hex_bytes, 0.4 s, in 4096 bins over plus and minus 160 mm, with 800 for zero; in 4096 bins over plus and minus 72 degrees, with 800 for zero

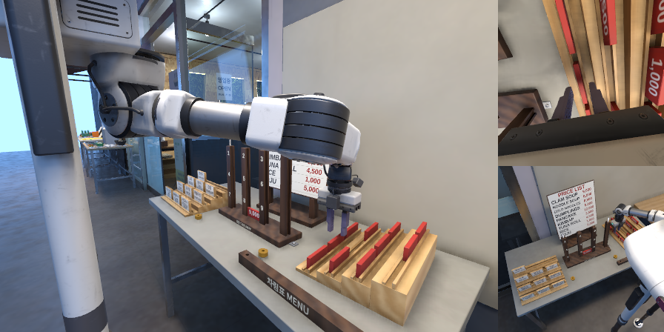R 260 319 657, 1 100 0, 69 0 -72, 31. Base. Camera 391, 0 18 98, 100 1 0

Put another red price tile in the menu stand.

7FE80495C800800800B8D800800800
